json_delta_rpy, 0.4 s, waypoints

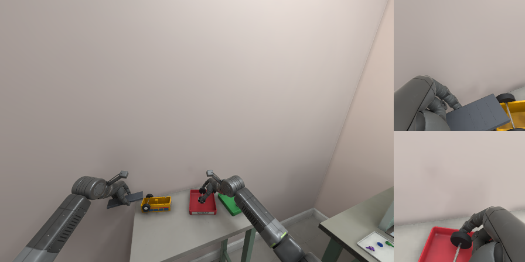R 677 -114 870, 14 57 -81, 97 -23 0, 47, tips 15 6 125, 15 90 126, 6 45 63, -11 43 56, -22 41 51. L 655 248 895, 10 -36 -93, -97 -26 0, 25, tips 15 -20 124, 15 -75 126, 6 -45 62, -10 -43 56, -22 -41 51. Base. Camera 124 -11 1393, 95 -12 -30, -12 -99 1

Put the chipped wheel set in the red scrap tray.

{"right": {"position": {"x": 0.0, "y": -2.8, "z": -31.1}, "rotation": {"roll": -0.2, "pitch": 0.1, "yaw": -0.2}, "grip": 0.33, "thumb": {"thumb_x": 0.0, "thumb_y": 1.0, "thumb_z": 0.0}, "index": {"index_x": 0.0, "index_y": 0.0, "index_z": 1.0}, "middle": {"middle_x": 0.0, "middle_y": 0.0, "middle_z": -0.1}, "ring": {"ring_x": -0.2, "ring_y": 0.3, "ring_z": -0.4}, "little": {"little_x": 0.8, "little_y": -0.9, "little_z": 0.8}}, "left": {"position": {"x": 0.2, "y": 1.0, "z": -0.5}, "grip": 0.09, "thumb": {"thumb_x": 0.2, "thumb_y": -13.9, "thumb_z": -2.7}, "index": {"index_x": 1.3, "index_y": 13.2, "index_z": -2.1}, "middle": {"middle_x": 0.0, "middle_y": 0.0, "middle_z": -0.1}, "ring": {"ring_x": -0.2, "ring_y": -0.3, "ring_z": -0.3}, "little": {"little_x": 0.6, "little_y": 0.8, "little_z": 0.2}}, "base": {"forward": -0.1, "left": 0.2, "turn_left": 0.0}}
